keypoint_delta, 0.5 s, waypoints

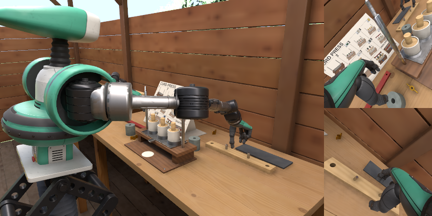R 333 471 994, 0 100 0, 78 0 62, 59, tips 15 10 124, 24 84 126, 6 84 125, -10 40 66, -22 39 60. L -159 398 1318, 1 100 0, -98 1 -20, 70, tips 15 -4 124, 24 -89 126, 6 -89 126, -10 -40 66, -21 -40 59. Base. Camera 553, -1 28 96, 100 3 0

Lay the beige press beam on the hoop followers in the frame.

R500500500497500497504500503t500500500i500500499m500500500r500500500l500500500 L437534514495499499504500501t500501500i500500500m500500500r500500500l499500500 B500500501
